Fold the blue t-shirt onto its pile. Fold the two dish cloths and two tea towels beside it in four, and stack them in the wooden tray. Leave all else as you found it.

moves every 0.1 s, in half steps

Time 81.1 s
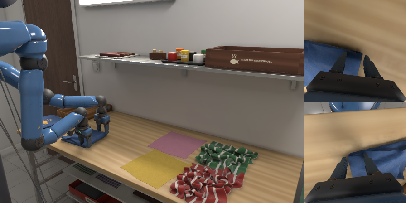C517 R394676595497597523414486548051e359626511 L415671630495598519586514452052e341598600

L502526499
L500520500
L500514500
L500510500
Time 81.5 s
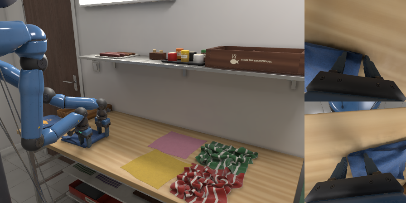C517 R394676595497597523414486548051e359626511 L415675630495598519586514451052e343596600

L500506500
hold
L500502500
hold
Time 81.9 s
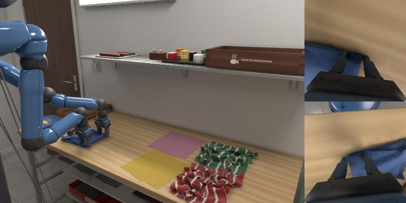C517 R394676595497597523414486548051e359626511 L415676630495598519586514451052e343596601

hold
hold
R500500500500500500495 L500500500501500502493
hold
R500502500
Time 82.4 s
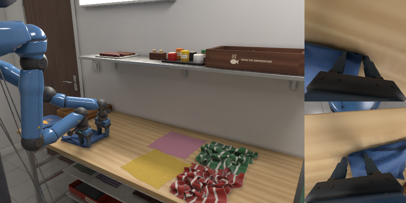C517 R394676595497597523414486548051e359626511 L415676630495598520586515451052e344595601

hold
hold
hold
hold
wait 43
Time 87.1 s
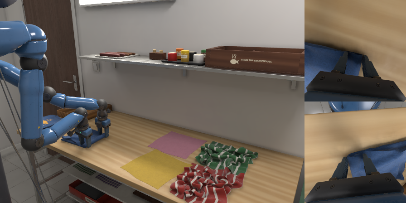C517 R394676595497597523414485548046e359626511 L415676630494598520586515451045e344595601

R500500500500500500492 L500498500499500498494
hold
L500500500500500500493
hold
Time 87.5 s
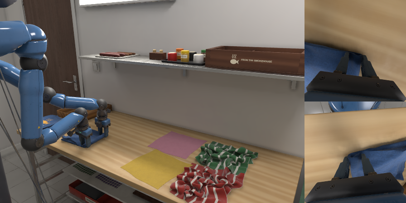C517 R394676595497597523414485548038e359626511 L415675630495598519586514451038e344595601

hold
hold
R500500500500500500495 L500500500500500500494
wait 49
R499500498500500500492 L500500500500500500494
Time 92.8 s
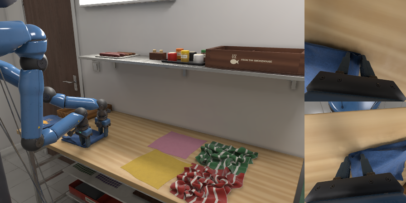C517 R394676595497597523414485548033e359626511 L415675630495598519586514451033e344595601

hold
L500500500500500500492
hold
hold
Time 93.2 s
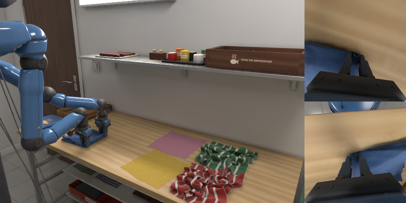C517 R394676595497597523414485548025e359626511 L415675630495598519586514451025e344595601

L500500500
R500500500499500498494 L500500500500500500495
hold
L500500500500500500497
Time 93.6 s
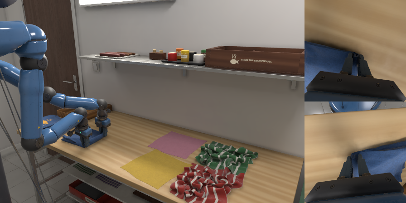C517 R394676595497597523414486549020e359626511 L415675630495598519586514451020e344595601

R500500500
R500500500501500502492 L500500500500500500495
hold
R500500500
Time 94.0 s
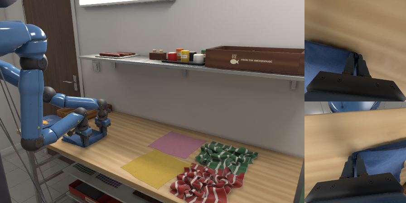C517 R394676595497597524414485549013e359626511 L415675630495598519586514451014e344595601

R500500500499500498495 L500500500500500500494
hold
R500502500500500500500
R500502500500500500495
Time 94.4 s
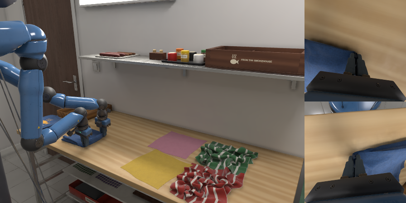C517 R394676595497597524414486549009e359626511 L415675629495598519586514451009e344595601

R500502500500500500495
hold
hold
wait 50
R500496500 L498494501499500498500
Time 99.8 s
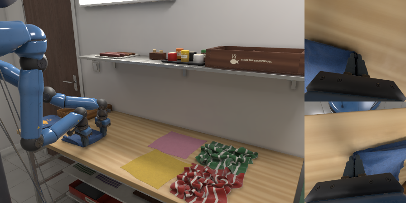C517 R394675595497597524414486548007e359626511 L415675629495598519586514451009e344595601

R500486500501502497500 L498482501498502496500
R498476501502502495500 L497472504497502495500
R495464503502502495500 L496462505496502493500
R493454504503502492500 L489452505495502489500
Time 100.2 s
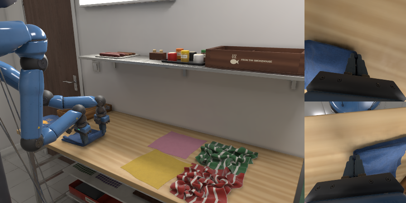C517 R394671595500597525414487549007e359625510 L415670630498598518586511450008e338601600

R491448505504502491500 L486444507495502487500
R486446507506502490500 L485442510495502487500
R483446511506500490500 L481444512495500487500
R482446514506500490500 L479446515497500486500
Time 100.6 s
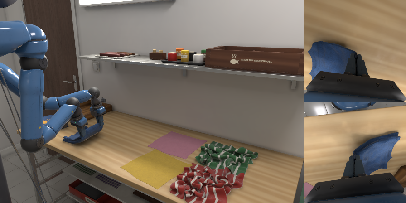C517 R391660597507596528414492550007e361625508 L412658632508599514586500448008e330608601

R480446514508500489500 L476448519497498486500
R477450516508498489500 L474452520497498486500
R473454518509498491500 L471456522497498486500
R472454519509496491500 L466458522498496487500
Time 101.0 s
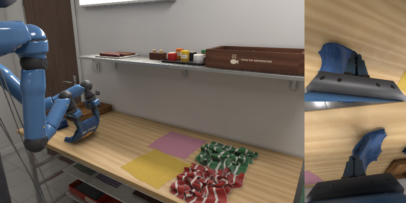C517 R386647601516592535413496549007e364625509 L405645636521597512586488450008e322613602

R471456522509494491500 L465460524498494487500
R472464521507494492500 L467468524499494489500
R475472517505494493500 L471478522500494491500
R481480512504496495500 L477484516499496494500
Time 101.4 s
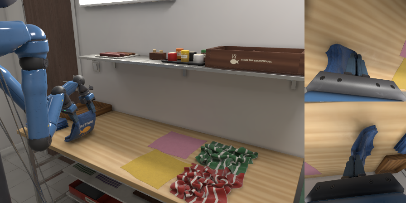C517 R380639605520589540411499545007e367626512 L398638641529595512586480454008e316616603

R487486509504498498500 L483488511500498496500
R494492505502498499500
L499498503
L501500502
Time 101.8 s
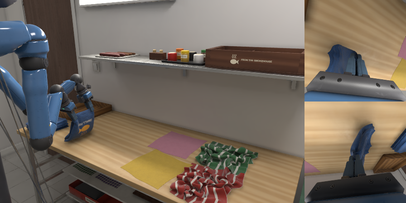C517 R378637607520588542410500544007e368626514 L396636643530594512586478454008e314617604

R499500498
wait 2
L500500500
L500502500499500498500
hold
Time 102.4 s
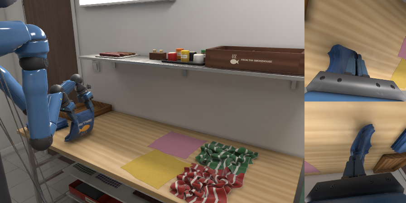C517 R378637607520588542410500544007e368626513 L396637643531594512586478454008e314617604

hold
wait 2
R500496500 L500496500
R500486500e500488500 L500486500e500488500
R500472500e501472497 L500472500e499472498
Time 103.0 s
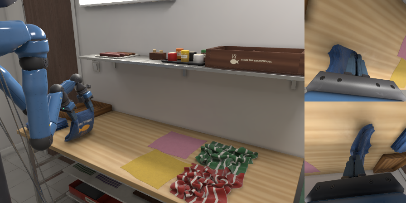C517 R378636607520588542410500544007e368626514 L396635643531594512586477454008e314616604

R499460498e500460500 L500460500e500460500
R499450498e500460504 L500450500e503458501
R499450498e501460506 L500450500e503458501
R499454498e499460503 L500454500e502460499
